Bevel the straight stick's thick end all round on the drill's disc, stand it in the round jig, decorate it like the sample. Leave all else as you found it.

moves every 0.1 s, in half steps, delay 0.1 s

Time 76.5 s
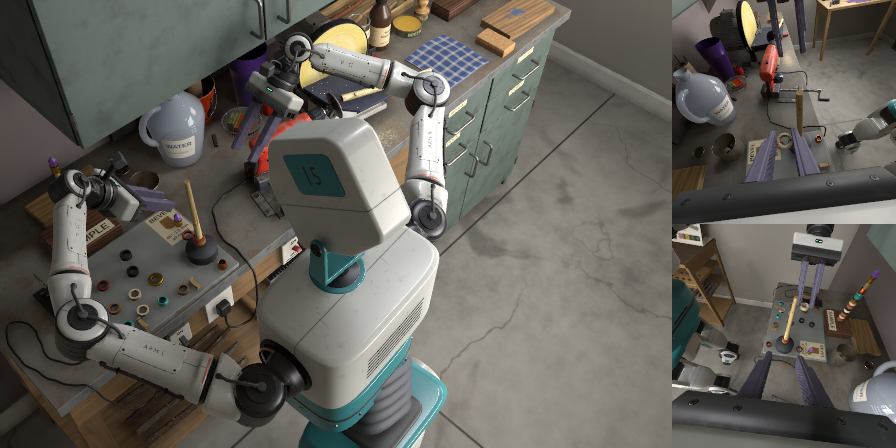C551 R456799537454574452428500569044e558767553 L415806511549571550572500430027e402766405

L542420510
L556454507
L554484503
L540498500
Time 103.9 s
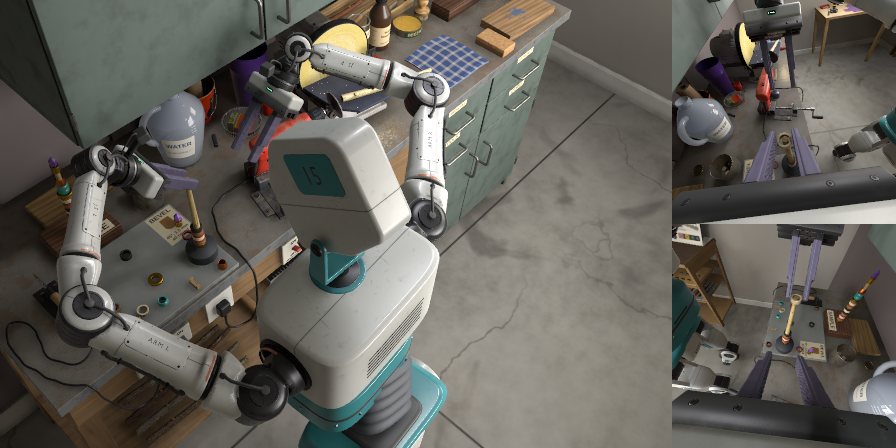C551 R456799537454575452428500569044e558768554 L428796513549570551572500431028e405758405

L498584500
L500594500
L500596498e488538498
L502584498e492530500
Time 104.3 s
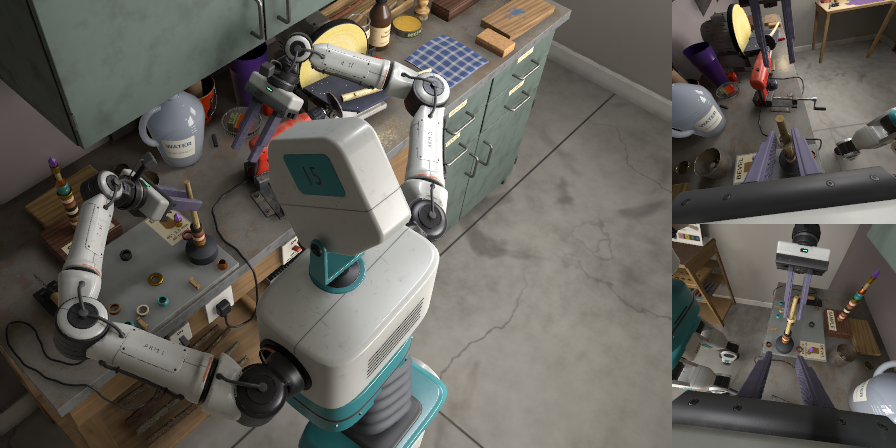C551 R456799537454574452428500569044e558768554 L429814513549570551572500430028e402766404

L502568500
L500550500
L500534500500500500510
L500516500
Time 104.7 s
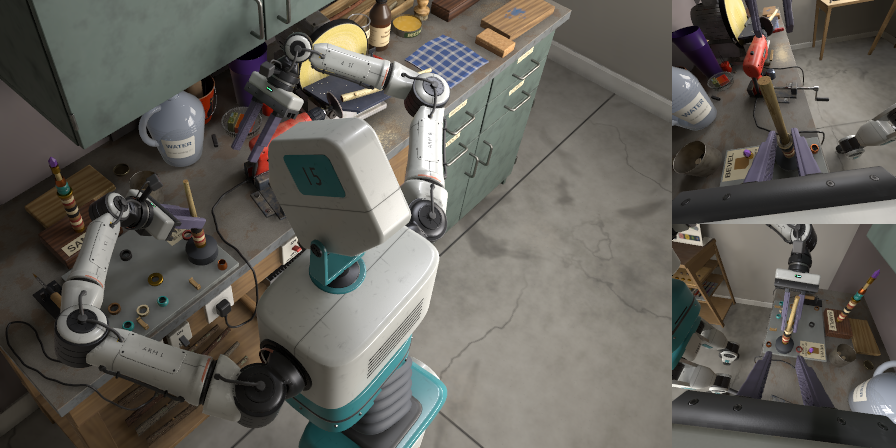C551 R456799537454574452428500569044e557768554 L429828513549570551572500430028e400772404

hold
L500502500
L498500498
L488496488
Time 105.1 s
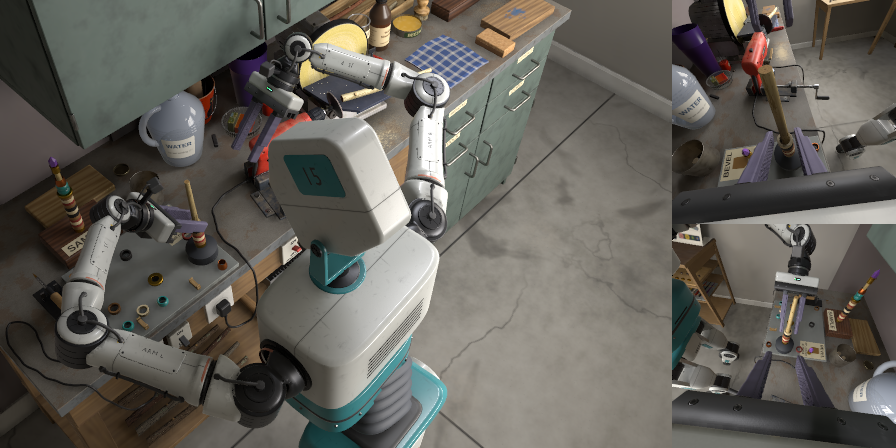C551 R456799537454574452428500569044e557768554 L429829513549570551572500430038e400773404

L476494476
L460494464
L446498459
L432514473500498500500
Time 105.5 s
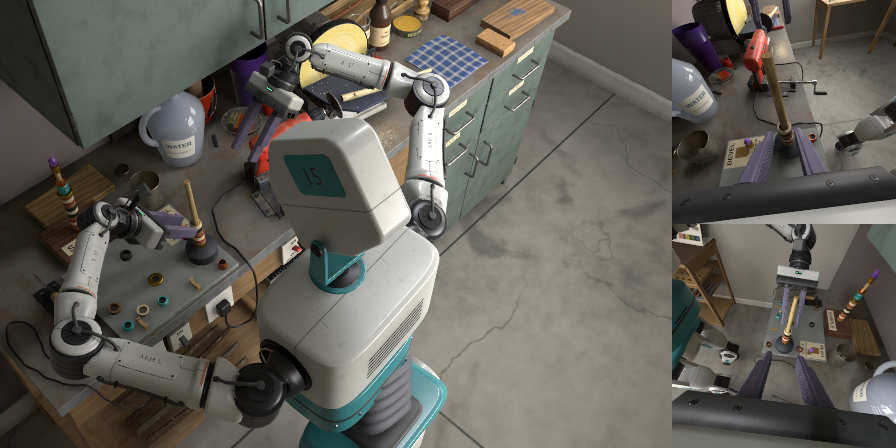C551 R456799537454574452428500569044e557768554 L422828507549570551572501430038e399774400

L422530491500496500500
L418540503498494500500
L418544509500494500500e502528530
L418544509500494500500e506526534
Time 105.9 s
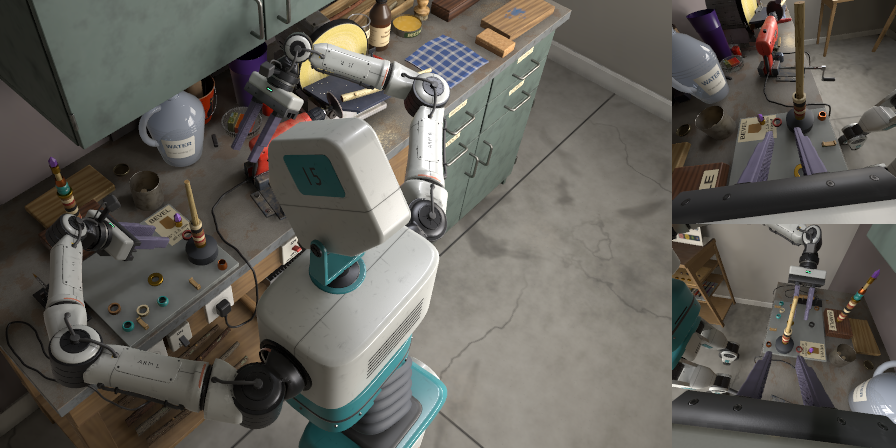C551 R456799537454575452428500569044e557768554 L405835505548570553574500433038e398779399

L416544509500494502500
L424540509500494502500
L436534509
L454526505500496502500
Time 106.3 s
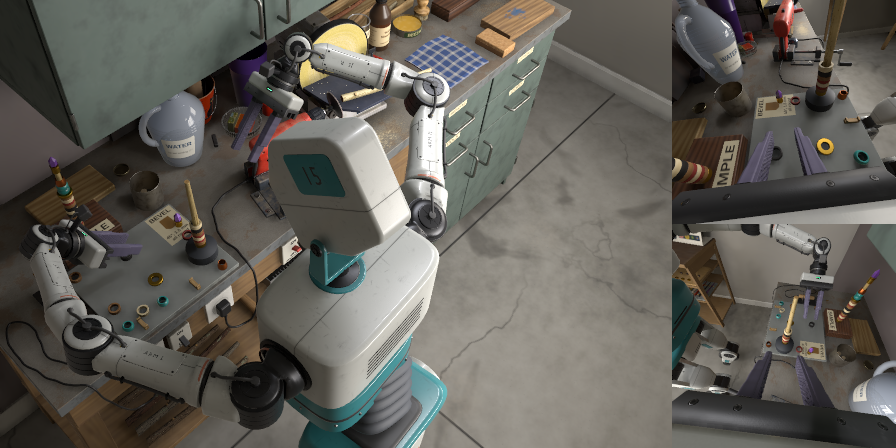C551 R456799537454575452428500569044e558768554 L388844507546570554576500435038e399786408

L470516504
L482508502
L492504502500498500500
hold
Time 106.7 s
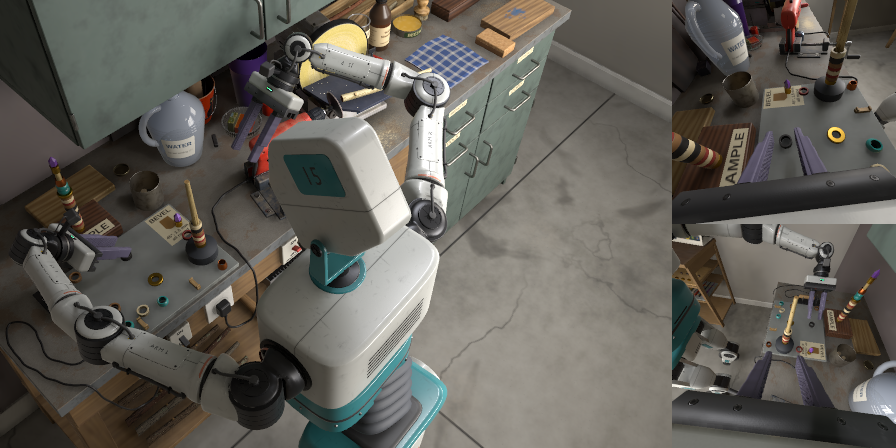C551 R456799537454575452428500569044e558768554 L382847508545570555577500437038e402791415

hold
hold
L502518504
L508534508498500500500
L510540510
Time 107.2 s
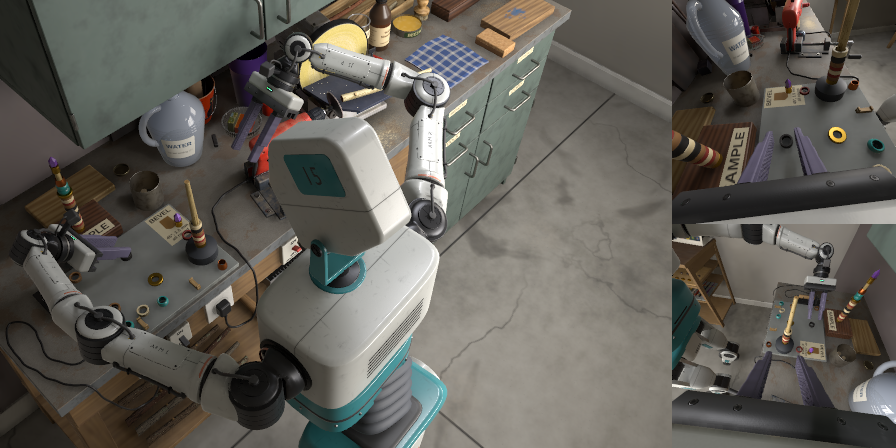C551 R456799537454575452428500569044e557768554 L383850508545570555578500437038e403793417

L506534510500500502462
L504520506
L500506502
hold
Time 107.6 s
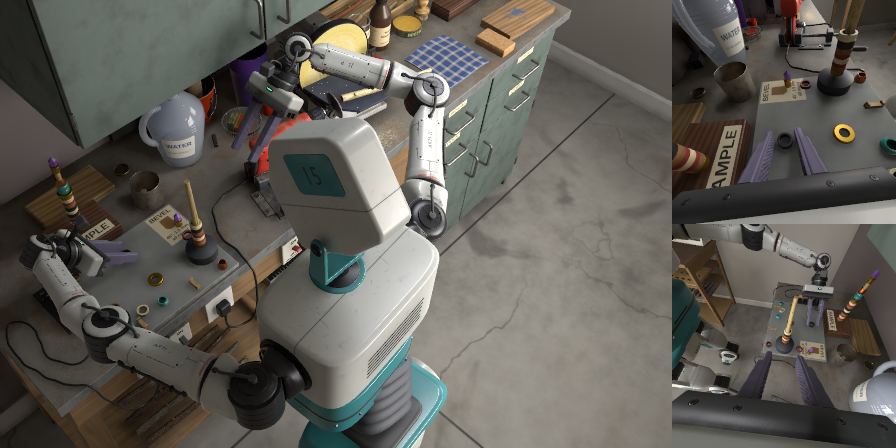C551 R456799537454575452428500569044e557768554 L384855510544571555577500437038e404795418

hold
hold
L500496500
L502480500
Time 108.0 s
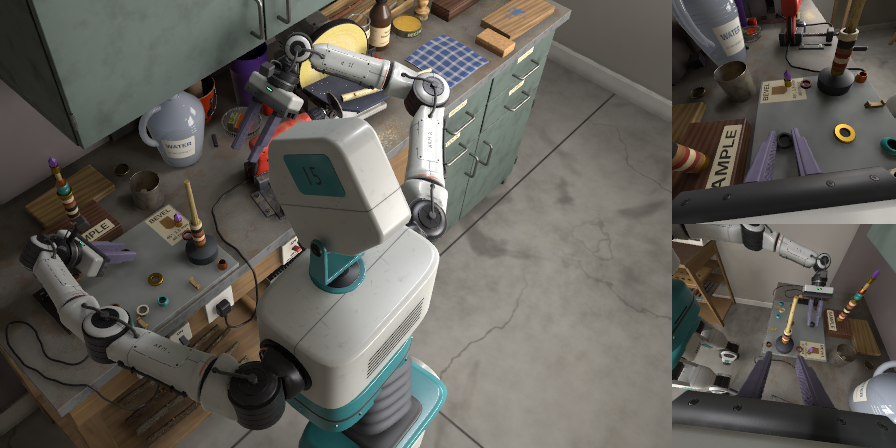C551 R456799537454574452428500569044e557768554 L384855510544571555578500437028e404795418

L506458500
L522434502
L538416502
L552402503
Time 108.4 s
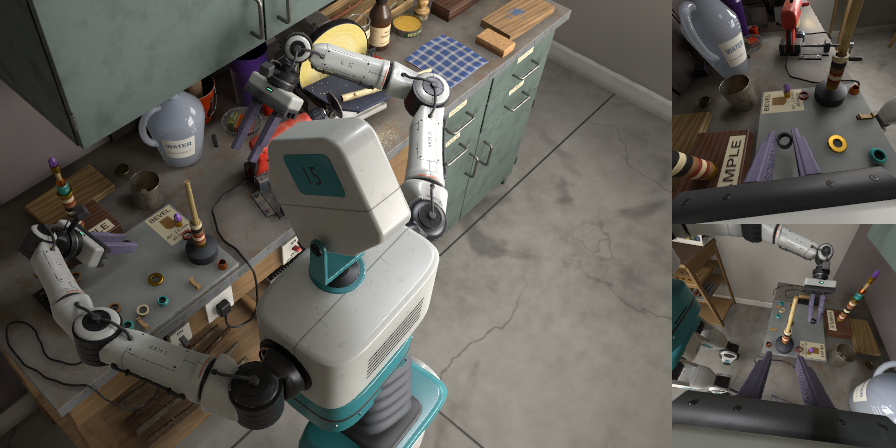C551 R456799537454574452428500569044e557768554 L387845510544571555578501437028e402790414

L560394505e494428464
L564390507e500432476
L562390505e506436482
L562390505
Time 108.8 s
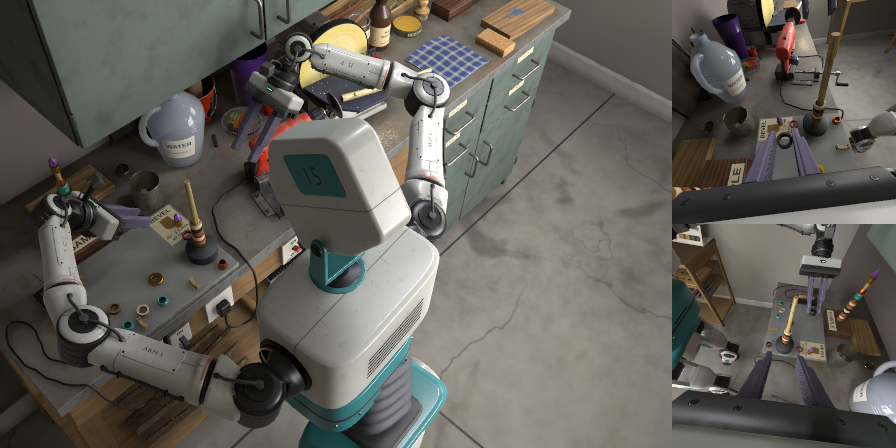C551 R456799537454574452428500569044e557768554 L400822512544571555578501437028e400775406

L562390505
L564392507
L564398507
L566418505
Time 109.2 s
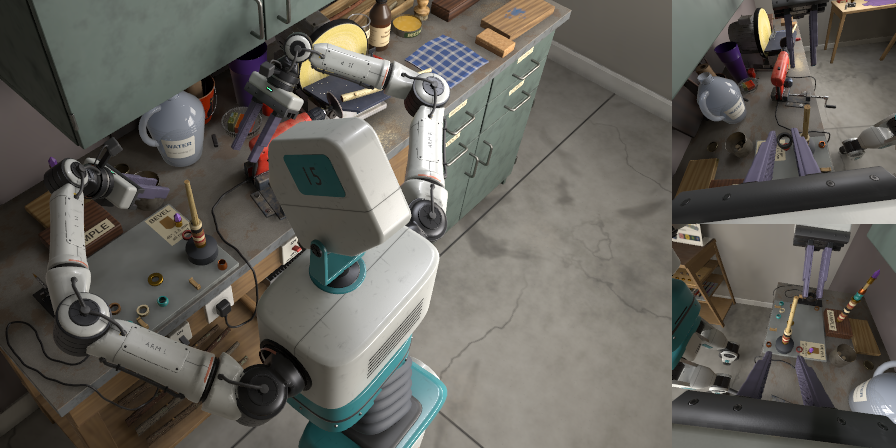C551 R456799537454574452428500569044e557768554 L415795513544571555578501437028e404759404

L566446505
L556476505
L542496504
L522504502500500498500
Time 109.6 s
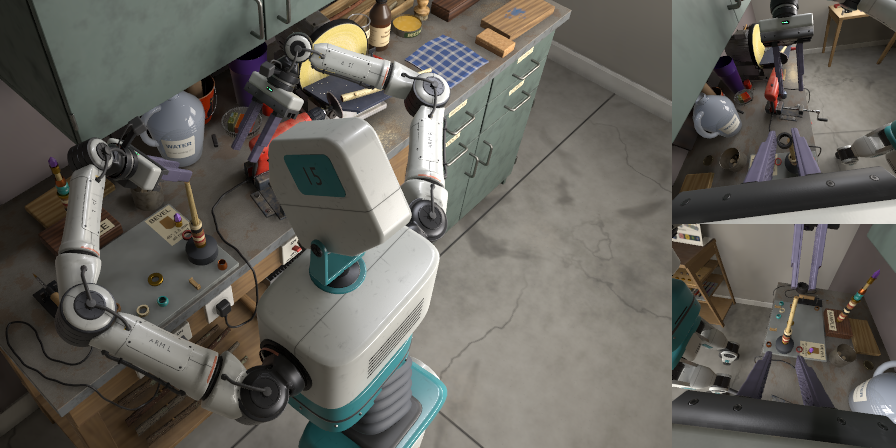C551 R456799537454574452428500569044e557768554 L427788514544571555578501437028e406755404

hold
hold
hold
L498514498e500498498
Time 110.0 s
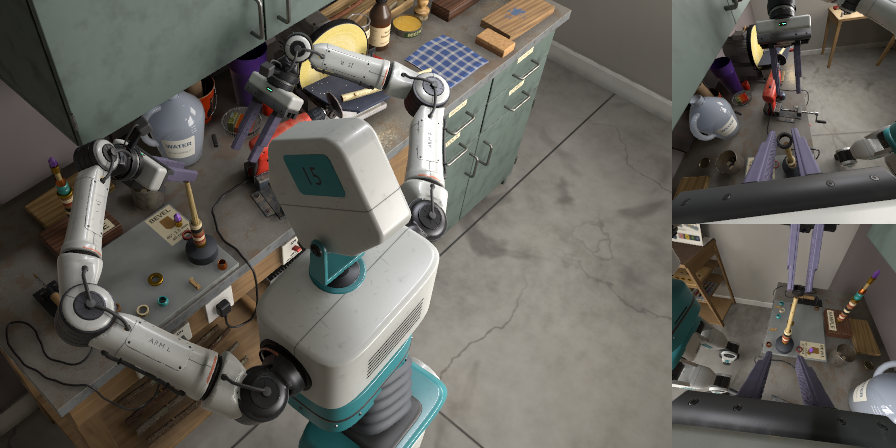C551 R456799537454575452428500569044e557768554 L429788514545571555578500437028e406754403

L498530498
L498540498
L498548500
L500564500
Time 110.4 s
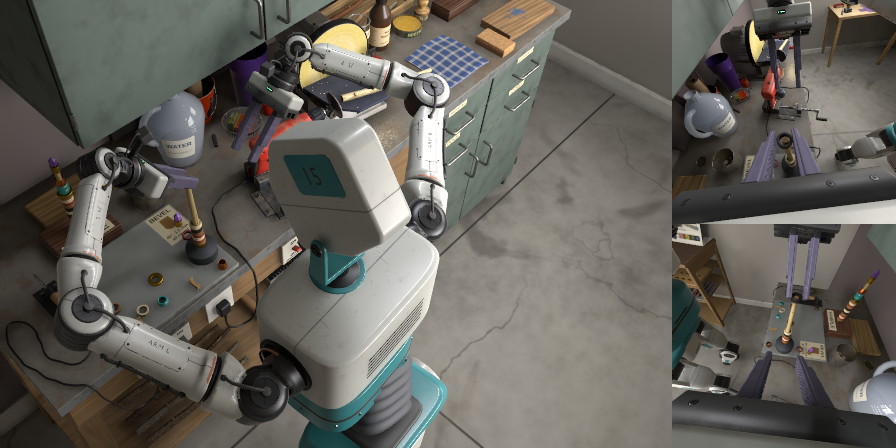C551 R456799537454574452428500569044e557768554 L428795514545571555578500437028e405756402

L500580498
L500590498
L500590500
L500578500e490530498
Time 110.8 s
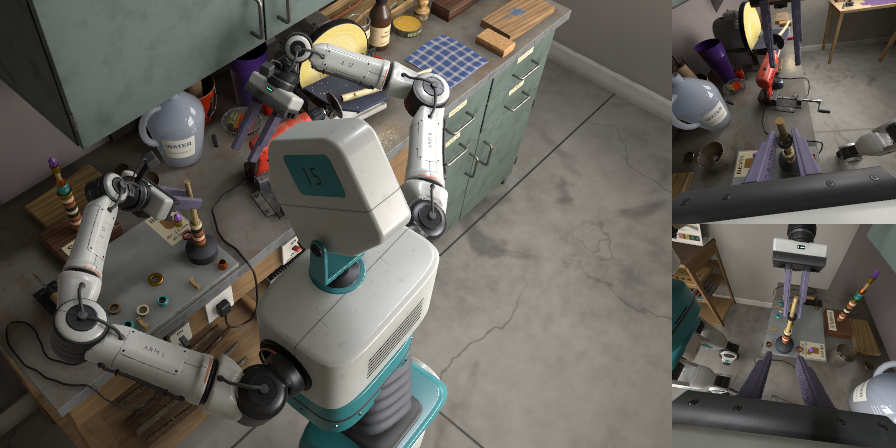C551 R456799537454574452428500569044e557768554 L428813513545571555578500437028e402763401

L502562498e494520502
L500546498e496516502
L500532498500500500510
L500516500
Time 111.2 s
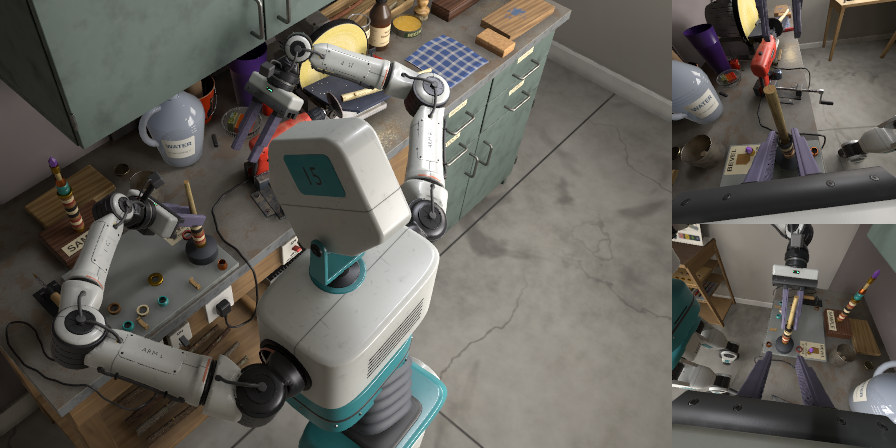C551 R456799537454575452428500569044e557768554 L428826513545571555578500437028e400769402

hold
hold
hold
hold
L498500498
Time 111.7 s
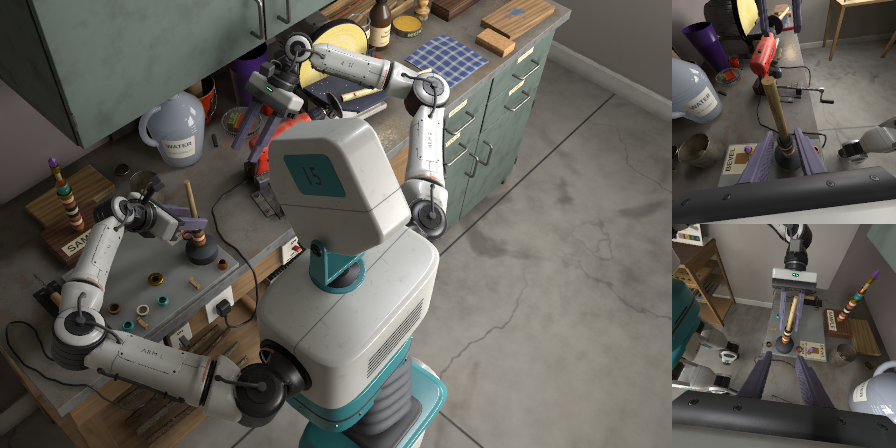C551 R456799537454574452428500569044e557768554 L429827513545571555578500437038e400770402

L488496486
L476494472
L462494458
L455498445
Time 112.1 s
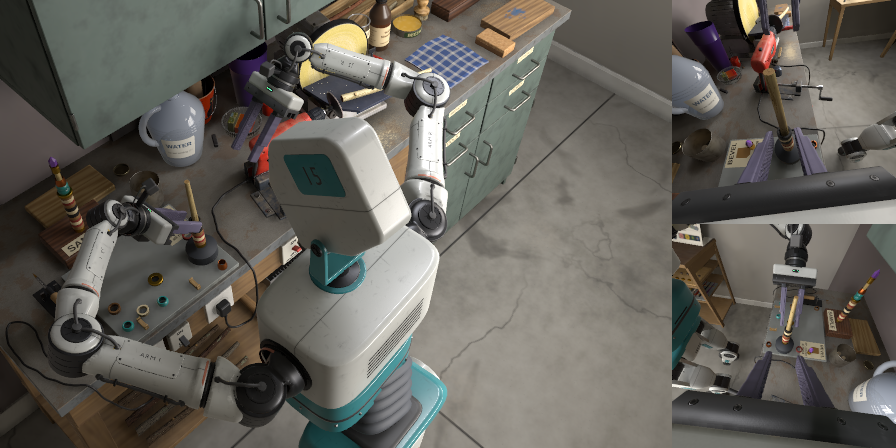C551 R456799537454574452428500569044e557768554 L425826509544571555578500437038e399770398

L445512441
L437526439e493520452
L433536441e494522456
L433540441e496524458
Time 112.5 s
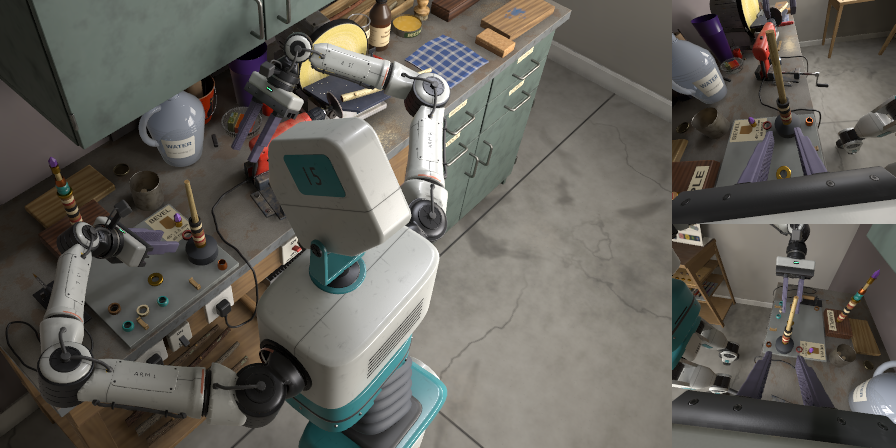C551 R456799537454574452428500569044e558768554 L412829496545571555578500437038e397773387

L433540441
L433540441
L433540441
L433540441
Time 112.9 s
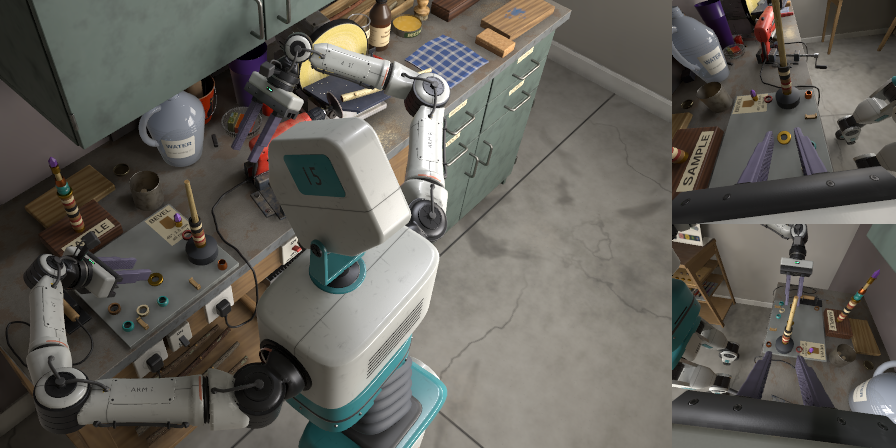C551 R456799537454574452428500569044e558768554 L396839481545570555578500437038e397781377

L439536447
L448532455
L462522468
L474514480
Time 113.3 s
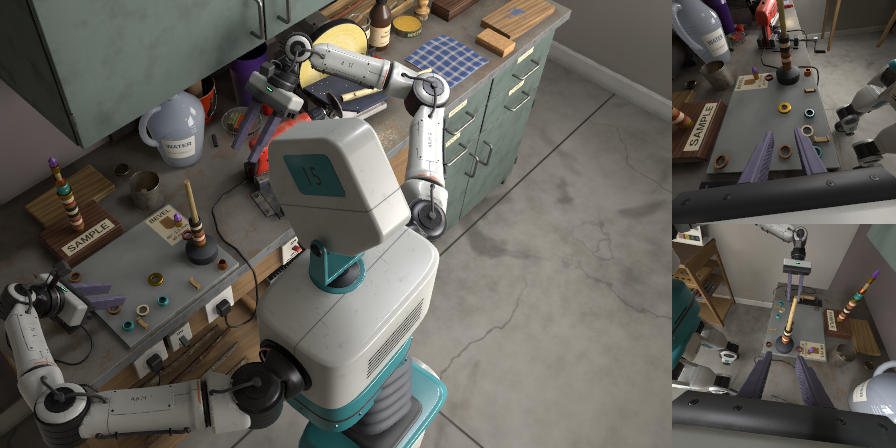C551 R456799537454574452428500569044e558768554 L384846471545570555577500437038e397785374

L486508490
L494504496
L498502498
hold
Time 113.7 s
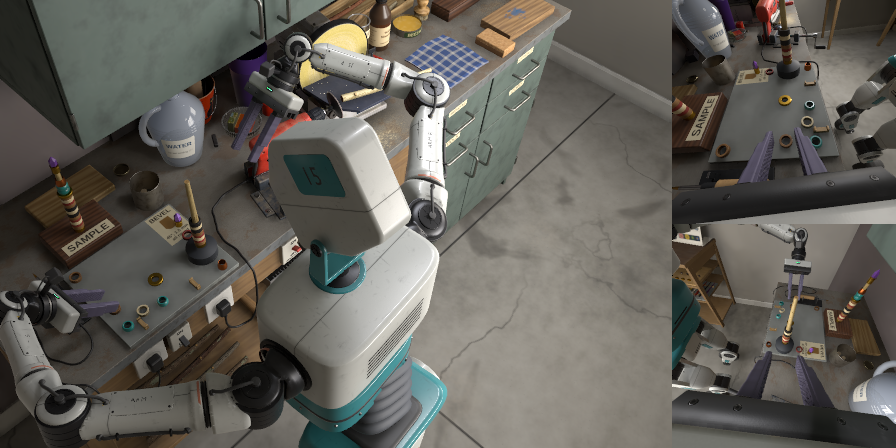C551 R456799537454574452428500569044e557768554 L382847470545571555578500437038e397786374

hold
hold
L504518506e500500506
L510534510
L510538512
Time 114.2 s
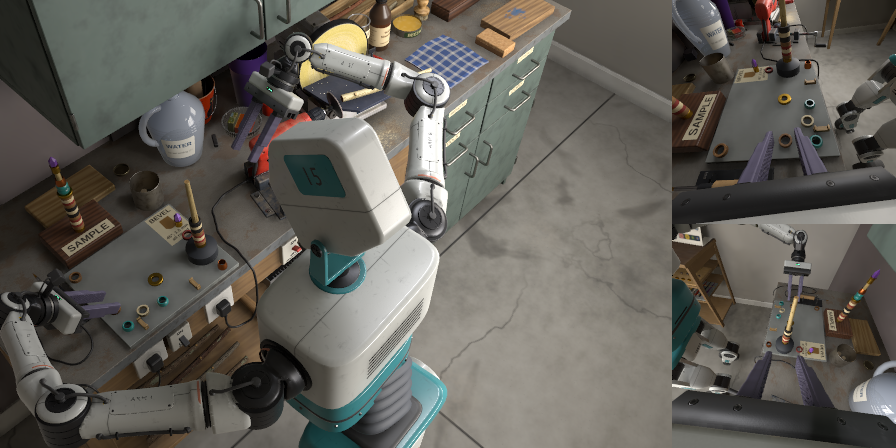C551 R456799537454575452428500569044e557768554 L383851471545571555578500437038e397787375

L508536508500500500462
L504522506
L502506502
hold
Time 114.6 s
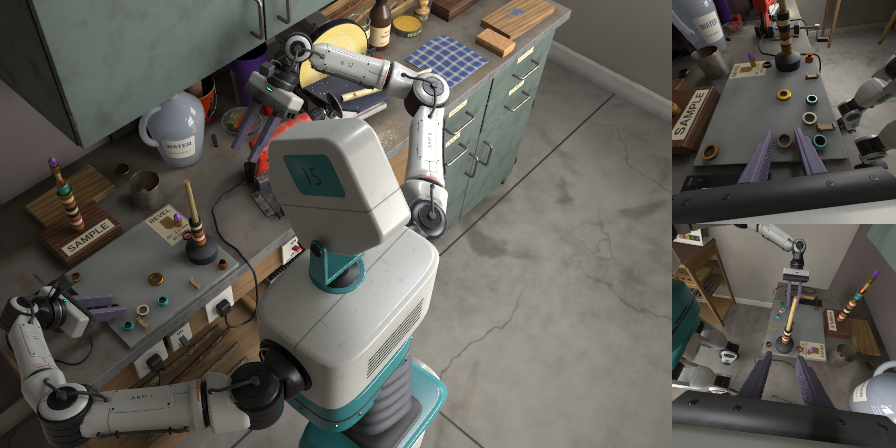C551 R456799537454575452428500569044e557768554 L384856472545571555578500437038e396789376

hold
hold
L500498500
L502480502
L506460504
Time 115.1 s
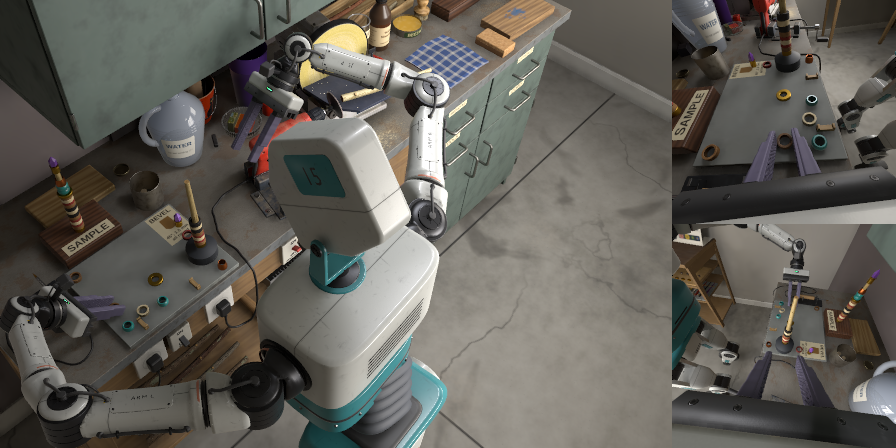C551 R456799537454575452428500569044e557768554 L385855472545571555578500437028e397789376

L518442516
L534430530
L546416545e502458510
L553408551e502450520
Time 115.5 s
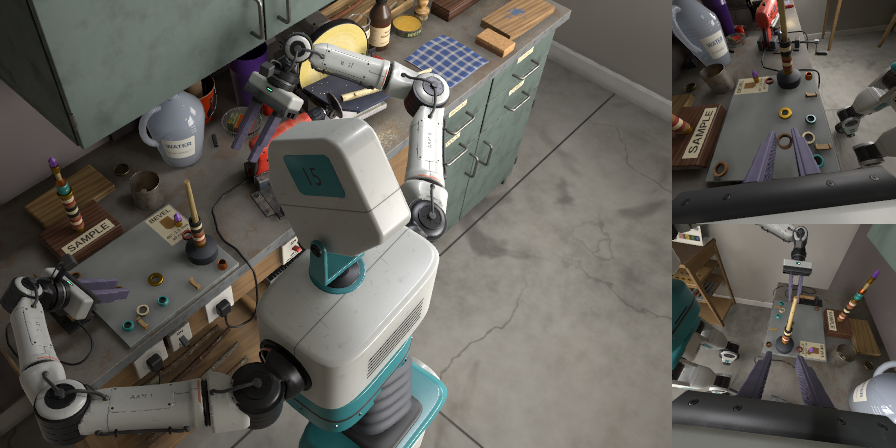C551 R456799537454575452428500569044e557768554 L390841477544571555578500437028e397784375

L557406553
L557406553
L555406553
L555406553
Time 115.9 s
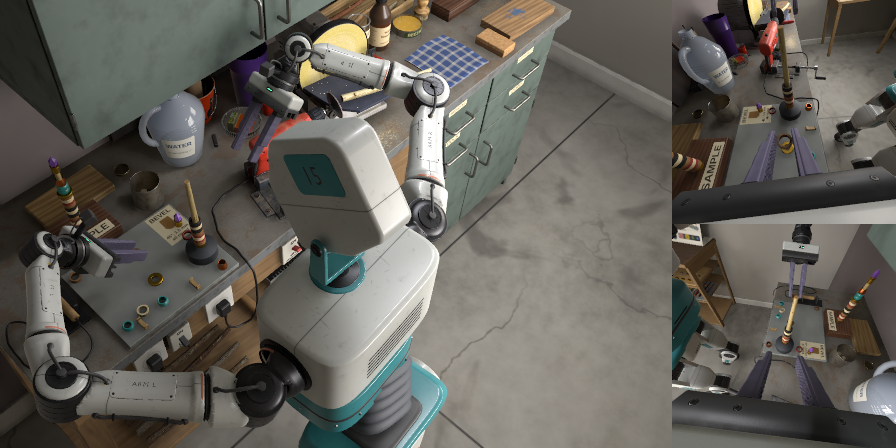C551 R456799537454575452428500569044e557768554 L402821489544571555578500437028e397773380

L557406553e514450542
L557406553e518446544
L555408553
L555414553
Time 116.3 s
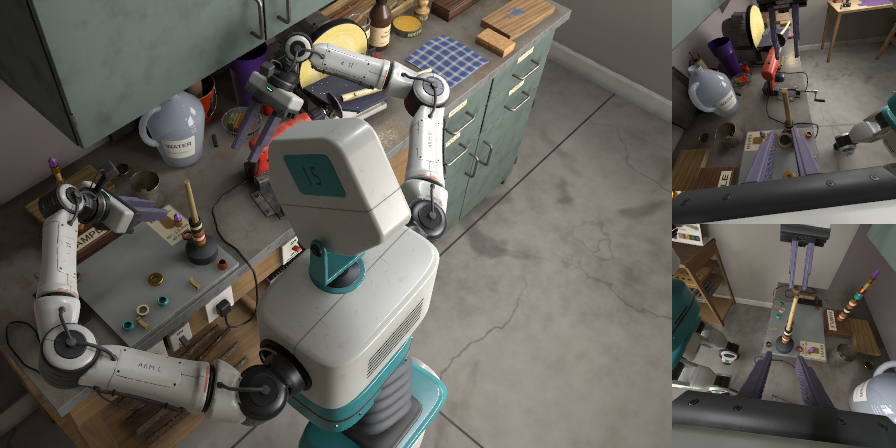C551 R456799537454575452428500569044e557768554 L416798502545571554578500437028e401760392

L553434551
L551458549
L542484538
L530500528
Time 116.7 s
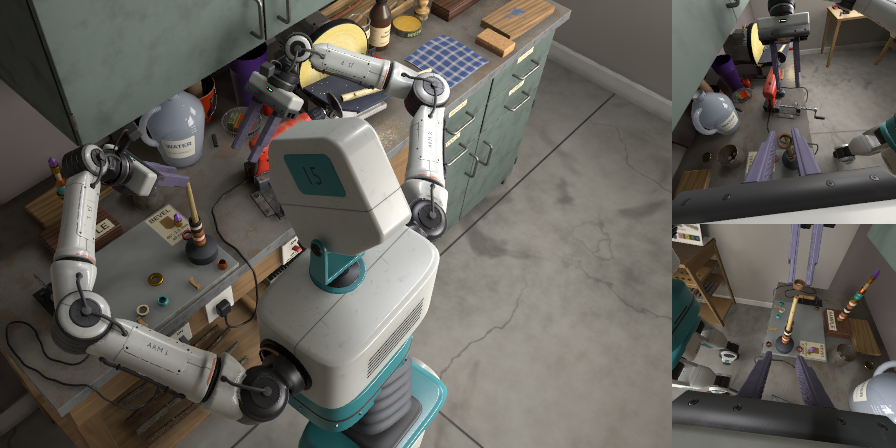C551 R456799537454575452428500569044e557768554 L426788511545571554577500437028e405755400

L514504514
L504502504
hold
hold
L500518500
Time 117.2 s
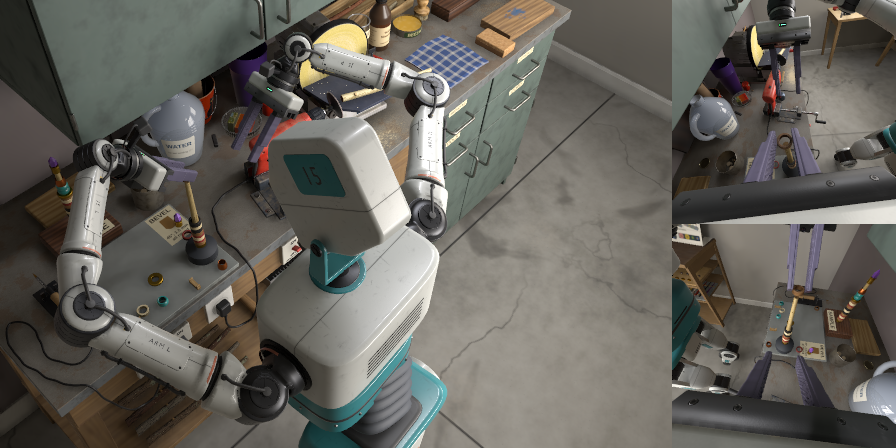C551 R456799537454575452428500569044e557768554 L429788514545571555578500437028e406754403

L500536500e496508496
L498552500
L498562500
L498582498
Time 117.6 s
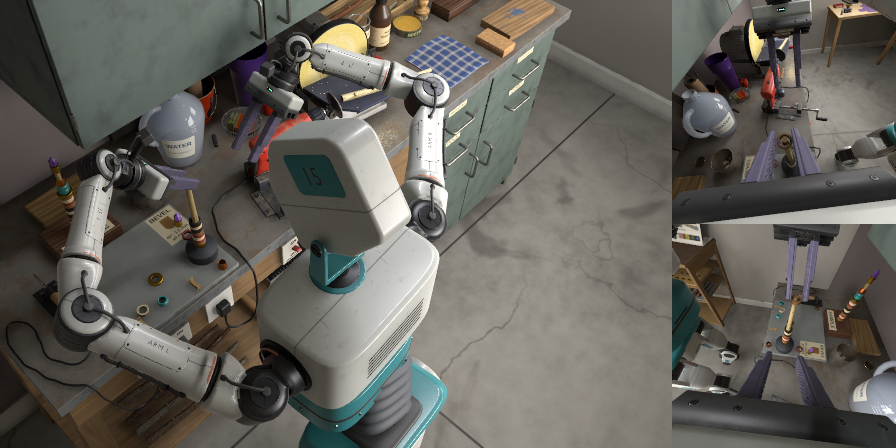C551 R456799537454574452428500569044e557768554 L429797514545571555578500437028e405756403

L500596498
L502594498
L500580500e490528500
L500560500
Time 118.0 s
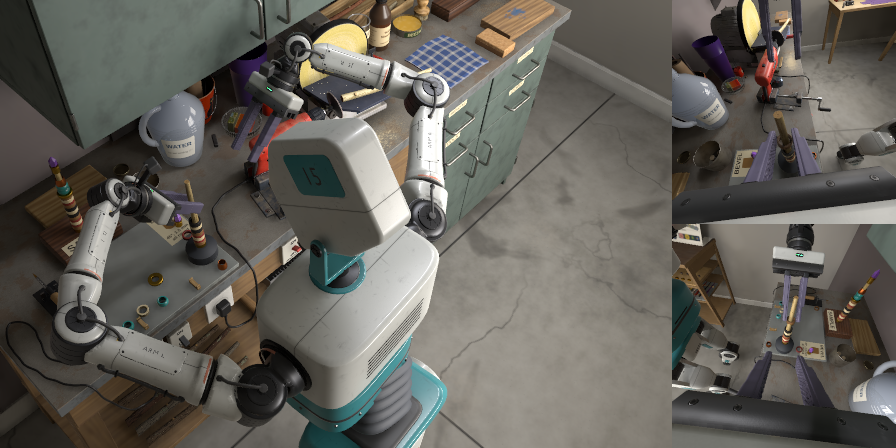C551 R456799537454574452428500569044e557768554 L428818514545571555578500437028e401766402

L502540500500500500510
L500522498
hold
L500500500
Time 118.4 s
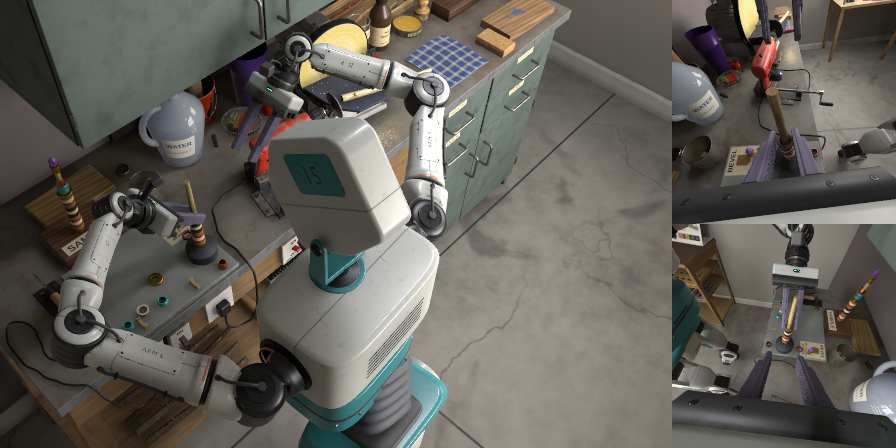C551 R456799537454575452428500569044e558768554 L429824513545570555578500437038e400768402

hold
hold
L498498498
L488496484
L472494470500500502496
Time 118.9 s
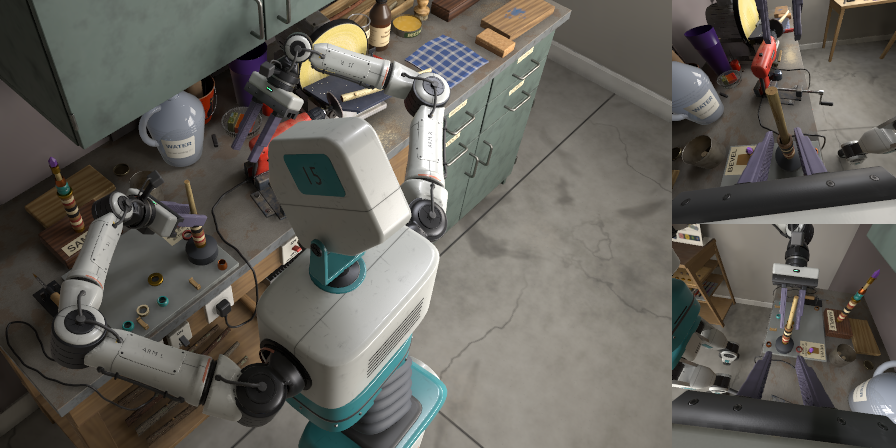C551 R456799537454574452428500569044e558768554 L428824512545571555578500437038e400768400

L452500461500502500500
L438510465500504500500
L428532493500508500500
L430552525500512500500
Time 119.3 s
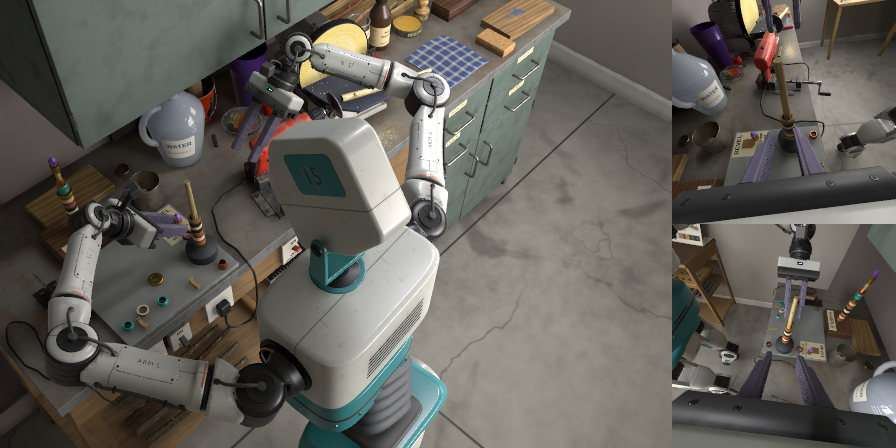C551 R456799537454575452428500569044e558768554 L415826506546571554576501435034e398773397

L457570548498514500500
L489574560500514500500
L521566560500512502500
L539554554500510502500
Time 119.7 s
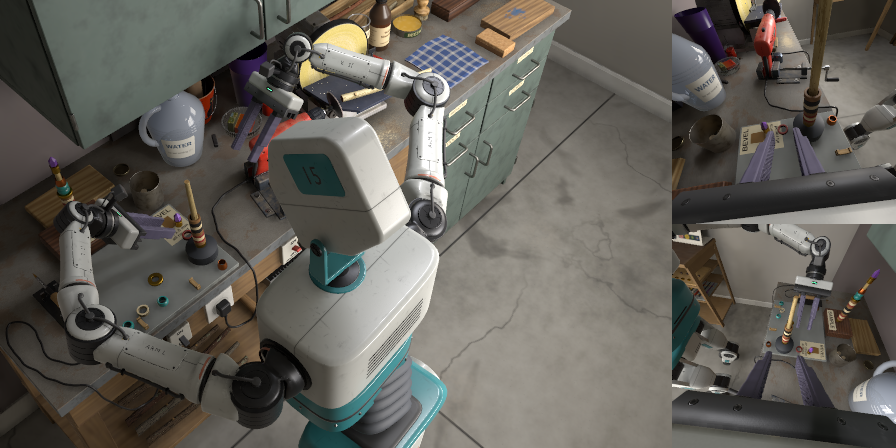C551 R456799537454575452428500569044e558768554 L410839516552570548569499427034e401783411

L538538540
L526524526500502502500
L512512512500502500500
L506506506
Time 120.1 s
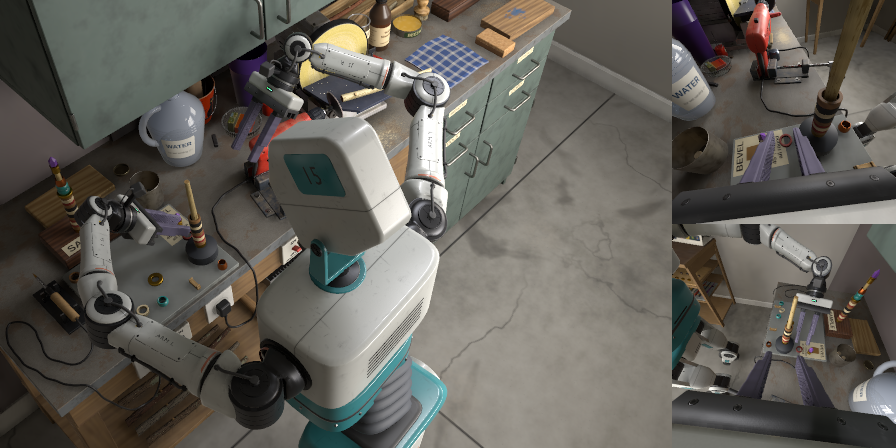C551 R456799537454575452428500569044e558768554 L417847524554571546565500424034e406789423

Le500494500
hold
hold
hold
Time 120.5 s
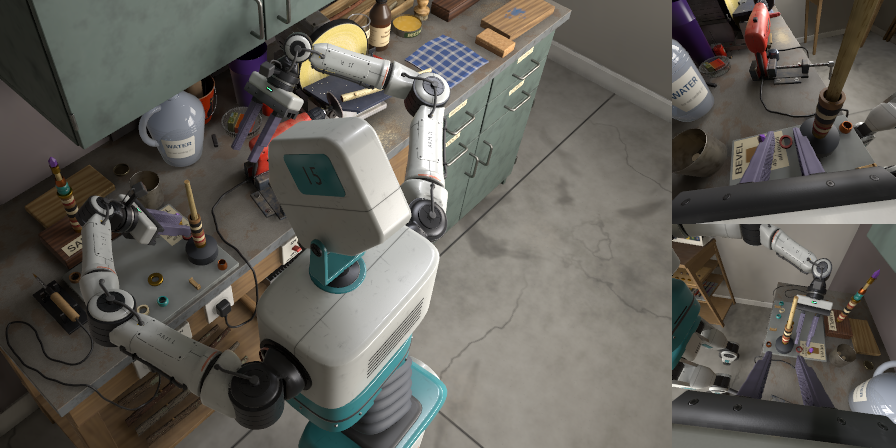C551 R456799537454574452428500569044e558768554 L417847524554571546565500424034e406788423

hold
L502512502
L504522506
L506528508502500500500
L506528508
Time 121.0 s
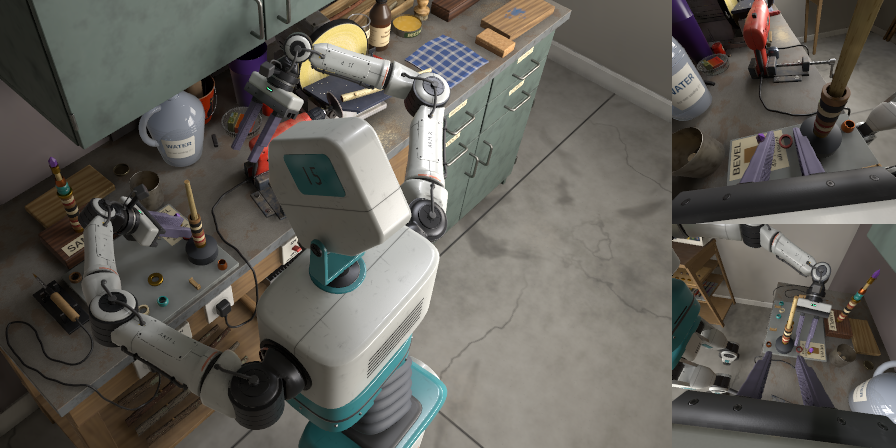C551 R456799537454575452428500569044e558768554 L418850525554571546565500424034e406790424

L506526506
L506522504500500502466
L504514502
hold
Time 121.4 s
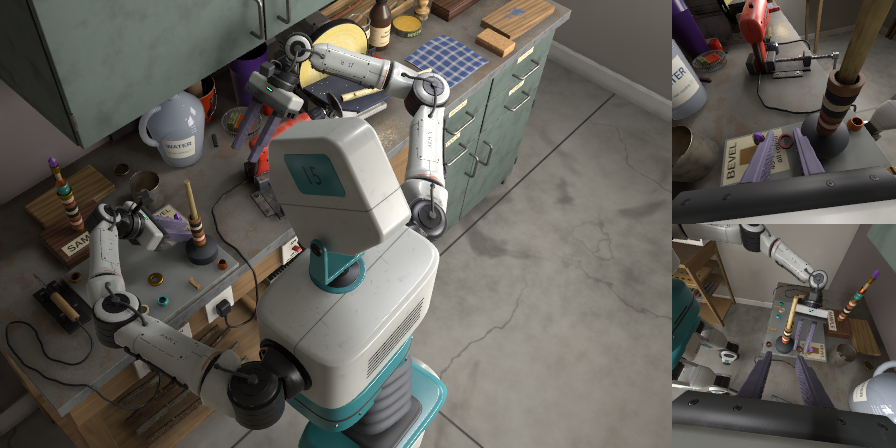C551 R456799537454575452428500569044e558768554 L419856526553571546565501424034e407793425

hold
hold
hold
L500496500
L500482500
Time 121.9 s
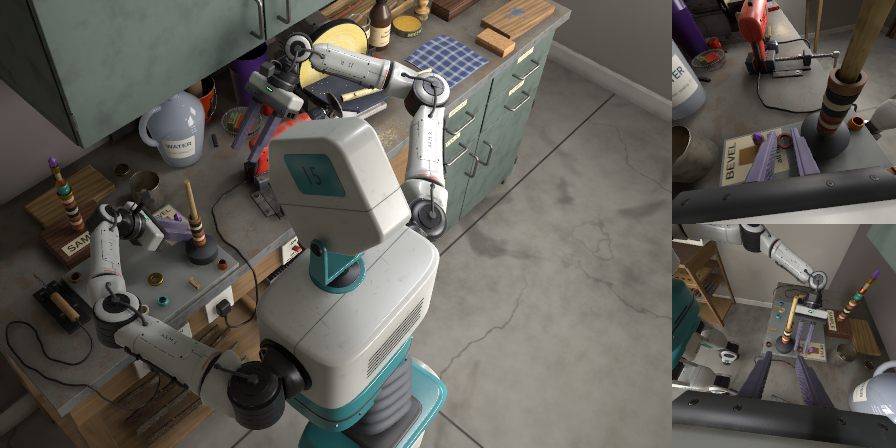C551 R456799537454574452428500569044e558768554 L419856526553571546565501424027e407793425

L498464498
L492446486
Re498500500 L486430472e480452466
L480420456
